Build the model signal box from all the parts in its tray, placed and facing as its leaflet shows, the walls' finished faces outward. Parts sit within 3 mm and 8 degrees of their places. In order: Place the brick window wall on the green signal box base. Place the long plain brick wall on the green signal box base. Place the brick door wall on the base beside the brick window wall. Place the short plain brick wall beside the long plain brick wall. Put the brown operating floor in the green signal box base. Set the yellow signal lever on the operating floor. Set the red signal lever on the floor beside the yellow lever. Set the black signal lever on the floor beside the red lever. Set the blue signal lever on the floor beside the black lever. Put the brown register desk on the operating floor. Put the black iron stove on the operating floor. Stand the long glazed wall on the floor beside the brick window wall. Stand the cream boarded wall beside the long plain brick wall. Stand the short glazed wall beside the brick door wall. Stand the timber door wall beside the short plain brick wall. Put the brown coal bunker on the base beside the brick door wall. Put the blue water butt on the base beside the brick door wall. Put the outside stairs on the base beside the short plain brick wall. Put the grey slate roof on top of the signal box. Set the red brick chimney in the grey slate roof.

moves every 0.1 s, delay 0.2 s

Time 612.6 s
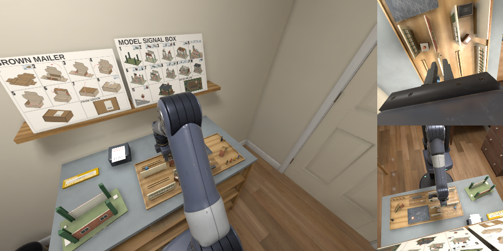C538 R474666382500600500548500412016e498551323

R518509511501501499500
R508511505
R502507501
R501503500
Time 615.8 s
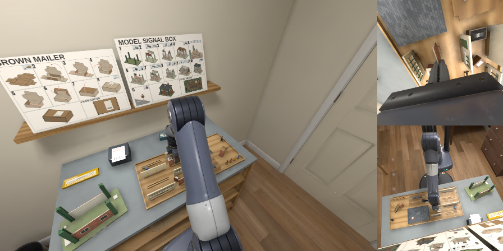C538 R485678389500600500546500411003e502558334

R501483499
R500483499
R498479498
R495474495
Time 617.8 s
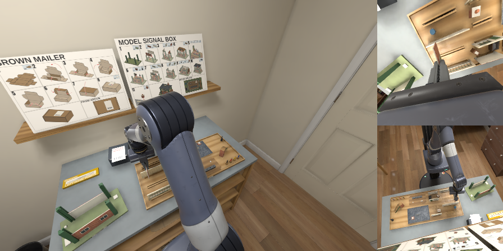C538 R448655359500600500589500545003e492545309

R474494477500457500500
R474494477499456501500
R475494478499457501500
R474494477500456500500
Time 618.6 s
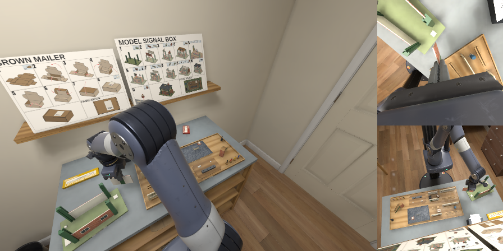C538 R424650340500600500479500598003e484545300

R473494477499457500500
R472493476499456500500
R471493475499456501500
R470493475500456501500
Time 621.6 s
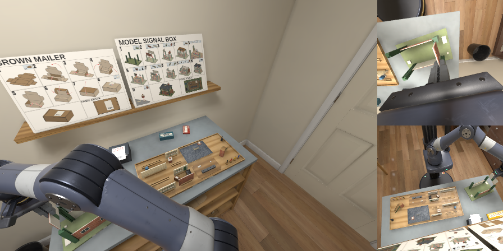C538 R379645303502600497424500435003e457561287

R501504500
R500503501
R499501502
R501501500503500503500
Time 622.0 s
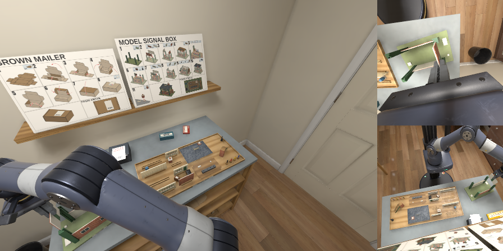C538 R379646303505600494424500435003e455563288

R503504498506500506500
R503506498505500505500
R502508499
R502510500
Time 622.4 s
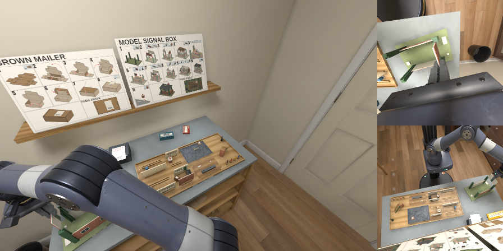C538 R379648303501600498424499435003e457562287

R502513499
R501520499
R501527500
R501531500
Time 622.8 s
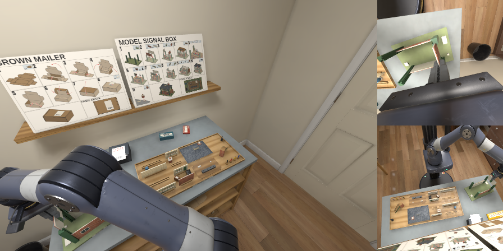C538 R379652302500600499424499435003e456562286

R502532500
R502532500
R501529500
R501522500
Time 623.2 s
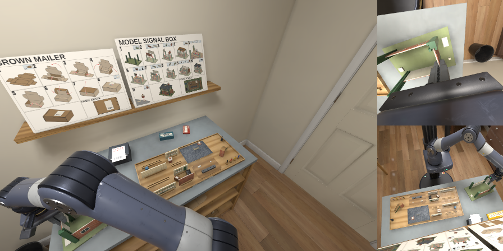C538 R379666302500600499424500435003e452567287

R501515500
R502506499
R502502499
hold
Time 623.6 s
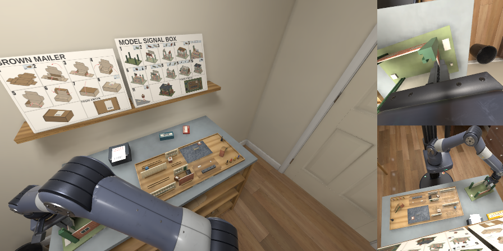C538 R379676302500600499424499435003e449571288

hold
R501499500500500500510
hold
hold
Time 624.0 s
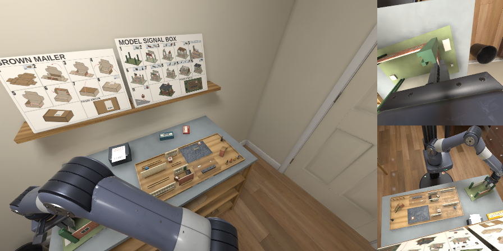C538 R379677302500600499424499435003e449571288

hold
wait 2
R501492500
R501483500
R501474500
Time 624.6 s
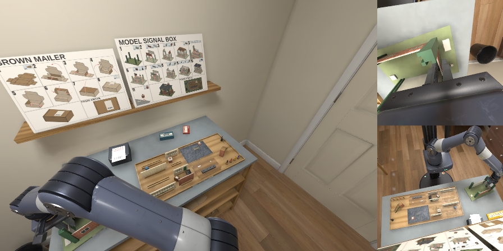C538 R379677302500600499424499435013e449571288

R502468500
R506459502
R513453505500500500503
R524457511500502500500
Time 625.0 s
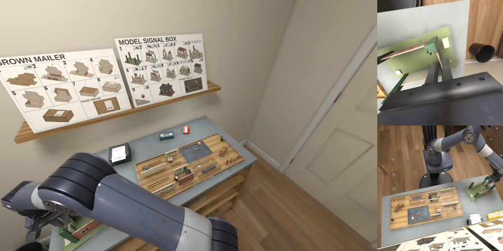C538 R379667302500600499424499435013e452567287

R534470516500505499500
R543486520500514499500
R550498522500524500500
R552505523500526500500
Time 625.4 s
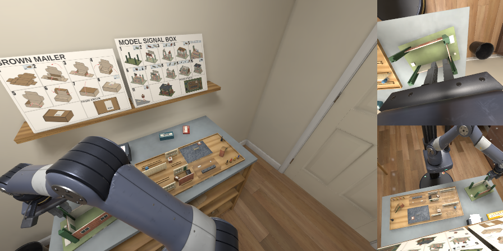C538 R388650307500600500421499438016e463556288

R552508524500524499500
R551510524500522499500
R551510523500523500500
R551510523500524500500
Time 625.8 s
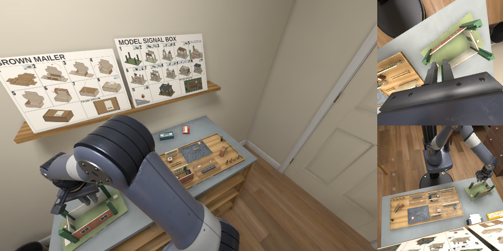C538 R410651316500600499405500469016e476547291

R551510523501524499500
R551510524501525499500
R551510523500525500500
R551510523500525500500
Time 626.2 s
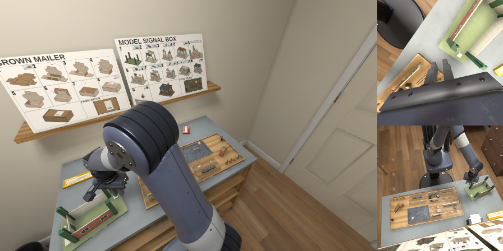C538 R431656326500600499400500504016e486542294

R551510523500525499500
R551510524501524499500
R551510524501524499500
R550510523500523499500
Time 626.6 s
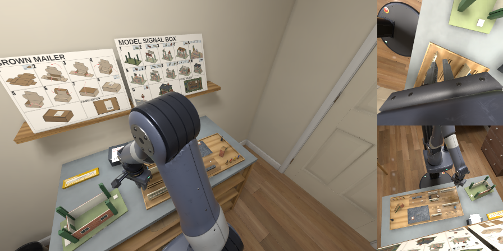C538 R453661336499600499409500541016e495540298

R550510523500522500500
R550511523501520500500
R549510523501519499500
R547510522500517499500
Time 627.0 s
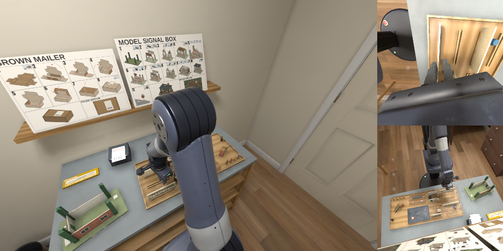C538 R475665346499600499429500570016e503539303

R545509521500514499500
R533507516500510499500
R520504511501506499500
R510502506
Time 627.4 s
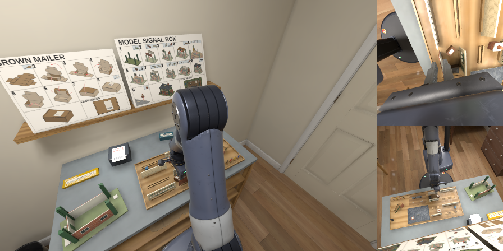C538 R496670355499600499449500586016e510541311

R504500502
R501500500500500500500
hold
hold
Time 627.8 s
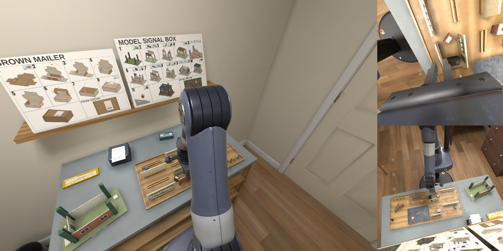C538 R501671358500600500454500589016e512542313

hold
hold
hold
R500500500
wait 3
R500503499
R500507499
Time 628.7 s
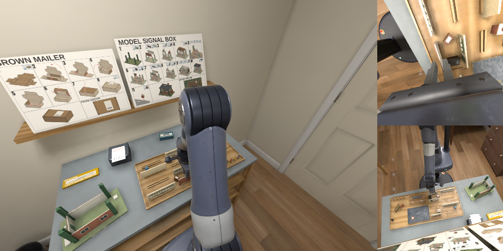C538 R501671358500600500454500589016e512542313

R500512500
R500514500
R500513500
R501509499
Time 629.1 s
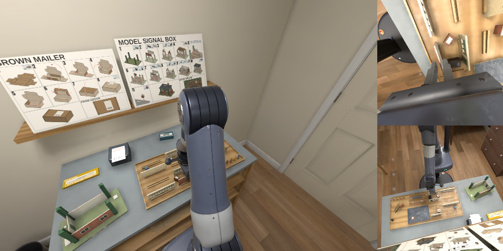C538 R501675358500600500454500589016e511543316

R501504499
hold
R500500500
hold
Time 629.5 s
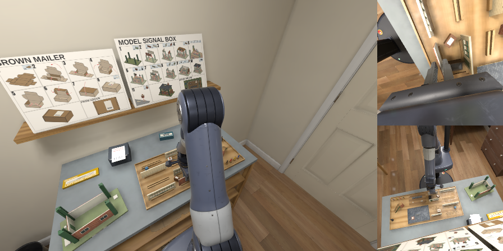C538 R501679358500600500454500589016e510545319

R500500500500500500484
hold
hold
hold
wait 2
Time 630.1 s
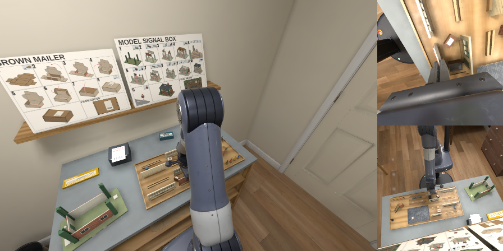C538 R501679358500600500454500589003e510546319

R501492500
R501485500
R500483500
R500484499
R498480498
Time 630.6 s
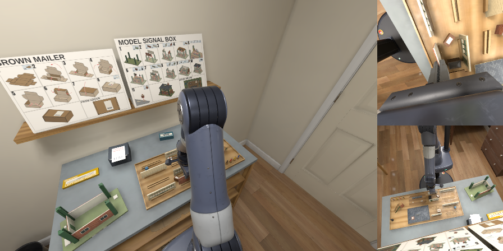C538 R501675358500600500454500589003e511544317

R494475498
R488476496500499500500
R483480493500496500500
R477485491500489500500
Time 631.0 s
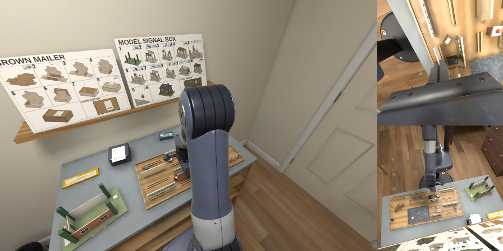C538 R499666358500600500454500589003e512540309

R470488490500482500500
R461490487499477500500
R454489484500473501500
R452489483500471501500
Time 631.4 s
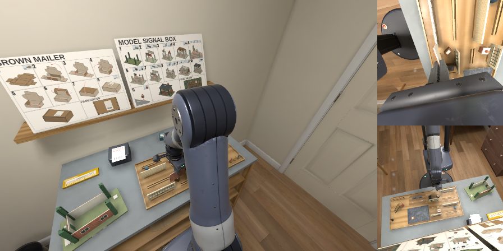C538 R487659354501600500437500578003e510538302

R450488483500469500500
R450488483499468500500
R450488483499466501500
R450489483499466501500
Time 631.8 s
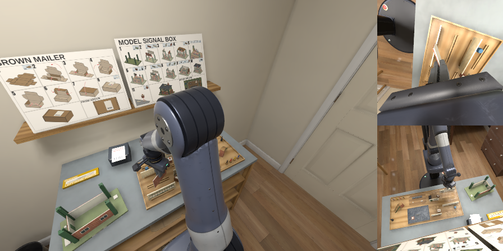C538 R466654347501600501410501544003e504537298

R451489483499467501500
R449488483500467501500
R450488483500468501500
R451489483500470500500
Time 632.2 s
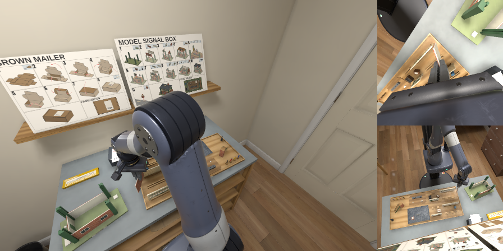C538 R444649339500600500400500495003e496539296

R452489484499472500500
R454489484499475501500
R458490485500479501500
R469493489500485501500
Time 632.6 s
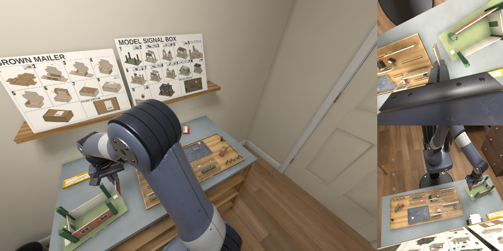C538 R423645332501600500412501452003e486542295

R479498493500491500500
R489503496500496500500
R495508498
R499506500500500501500
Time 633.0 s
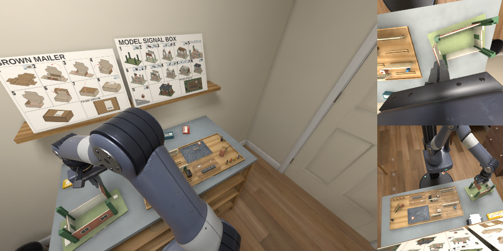C538 R410643328501600500423501436003e479546294

R501503500
hold
hold
hold
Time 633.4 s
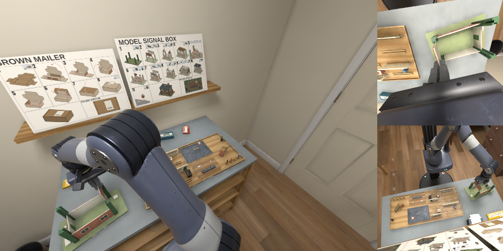C538 R409645328500600500424500436003e477547295

hold
hold
R502499500
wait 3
R501499501498500499500
R501499501496500498500
R501500501496500497500
R501500501496499497500
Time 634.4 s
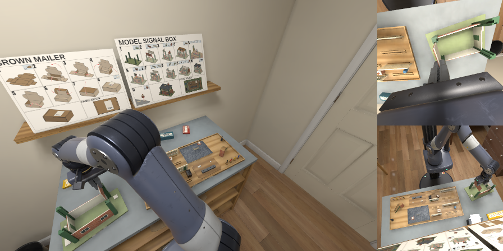C538 R409645328501600498423500436003e476548295

R502502500
R502504500
R501503501
R499501501
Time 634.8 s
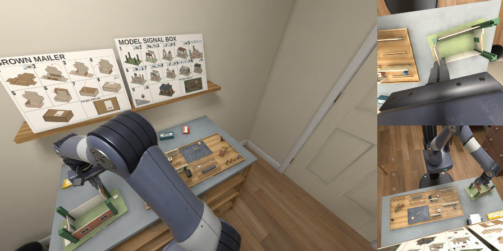C538 R409646328504600494424499435003e474550297

R501502500503500503500
R502504498506500505500
R503505498505500504500
R502508499
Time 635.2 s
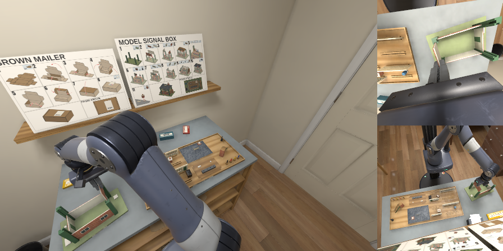C538 R409648328502600496424499435003e474550297

R502511500
R502514499
R501520499
R501526500
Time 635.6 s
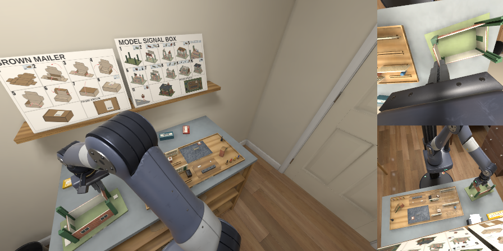C538 R410652328500600499424500435003e475549296

R501531500
R502532500
R502531500
R501529500
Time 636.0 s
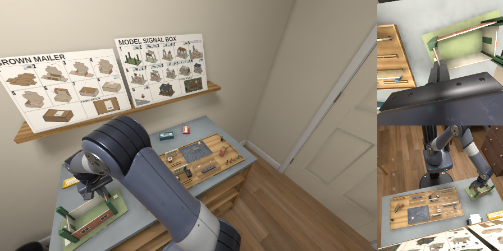C538 R410664328500600499424500435003e470553298

R501522499
R501514499
R502506500
R501502500
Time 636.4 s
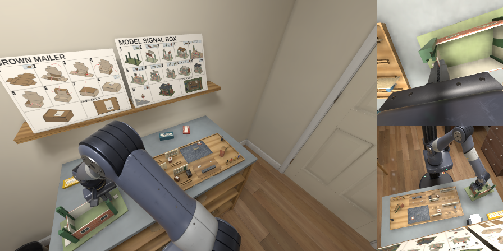C538 R410675328500600500424500435003e465558301

hold
hold
hold
R502500500500500501510
hold
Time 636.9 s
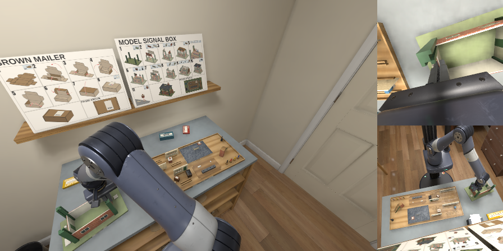C538 R409677328500600500424500435003e464559301

hold
hold
hold
hold
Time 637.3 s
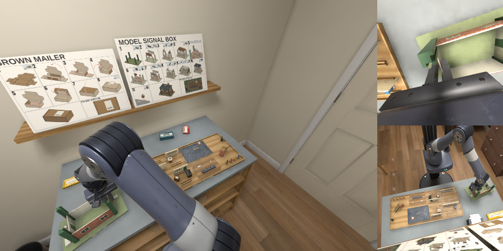C538 R410677328499600500424499435013e464559301

R501491500
R501484500
R501482500
R502484500500501500517
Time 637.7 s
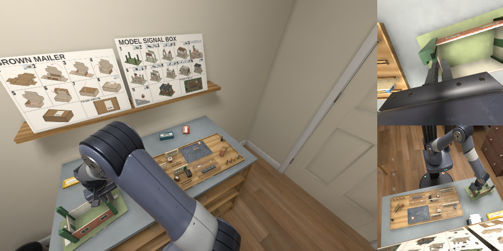C538 R410675328499600500424499435013e465558301

R507486502500502500500
R515489505500503500500
R528494511500507500500
R539500515500512500500
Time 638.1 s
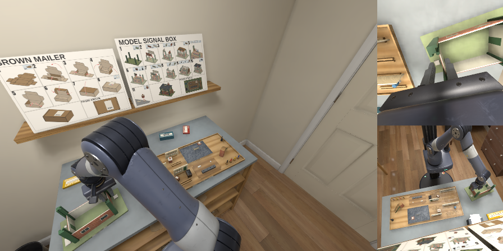C538 R412668329499600500423499437030e468555300

R547502519500516500500
R551502521500518499500
R553502521500520499500
R553502520500521500500
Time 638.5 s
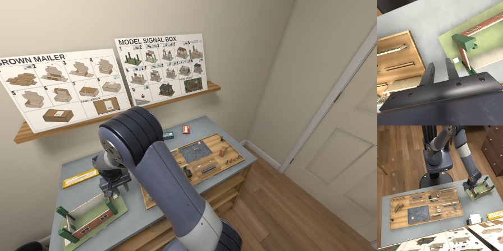C538 R428669336499600500412499453030e476550302

R553502521500523500500
R551502521500523499500
R552503521500524499500
R552503521501525500500
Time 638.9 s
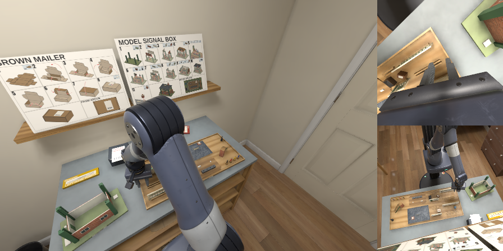C538 R451670345499600499401499484030e487546306

R552503521501525499500
R552502521500525499500
R552502521500525499500
R551502521500525499500
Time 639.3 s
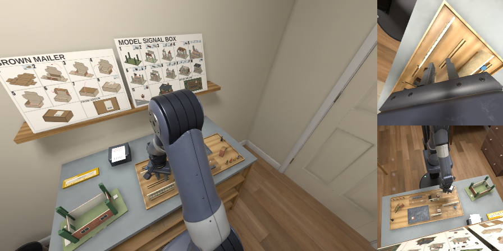C538 R473671353499600499402500520030e497544311

R551503521501524499500
R552503522501524499500
R552503521500523499500
R551502521500522500500
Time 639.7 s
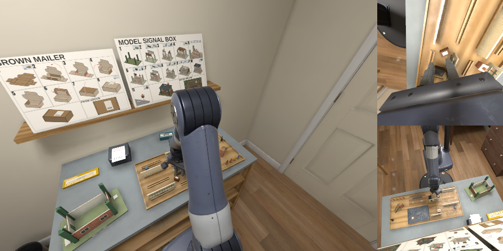C538 R496673362499600500416500555030e508544316

R551503522500520500500
R550503521500519499500
R546503519500517499500
R539503516501514499500
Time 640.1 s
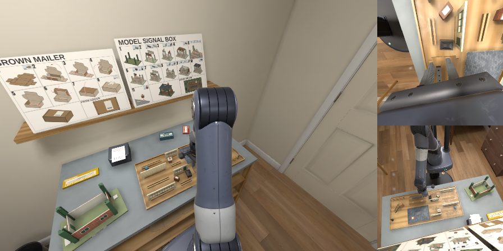C538 R518674371499600499438500578030e518546321

R529508512501509499500
R520513509500505499500
R512516506
R505515502
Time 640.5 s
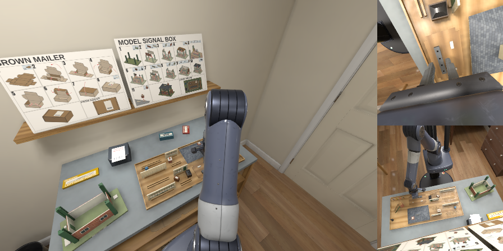C538 R533677377499600500453500588030e527549326

R501510500
hold
R500501499
hold
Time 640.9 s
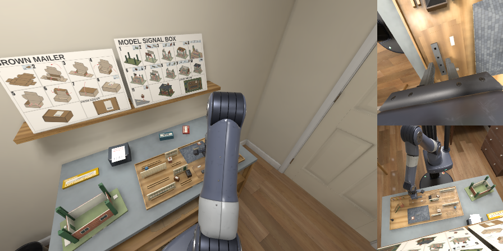C538 R535682378500600500454500589030e529553331

hold
R500499500
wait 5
R499500499
hold
hold
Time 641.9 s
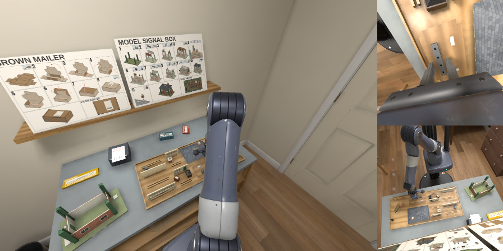C538 R535682378500600500454500589030e529554331

hold
R501505499
R502510499
R502512499
R501511499
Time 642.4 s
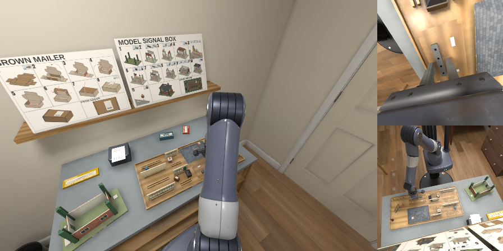C538 R535684378500600500454500589030e529554332

R500507499
hold
hold
hold
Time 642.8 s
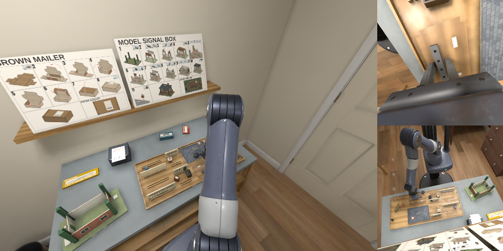C538 R536688378500600500454500589030e529557335

R500500499500500500470
hold
hold
R500499500
hold
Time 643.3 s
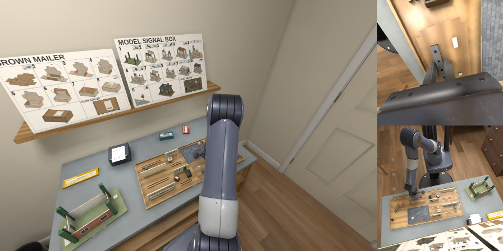C538 R535688378500600500454500589016e529557335

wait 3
R501492499
R501485499
R500482500
R499483499
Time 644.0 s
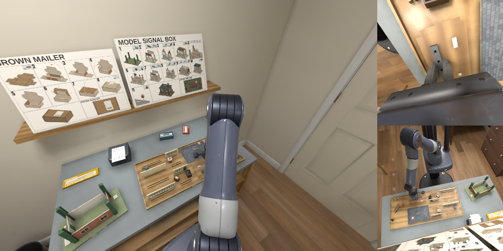C538 R536687378500600500454500589016e529556334

R496478498
R491473495
R479473489500499501500
R467477482
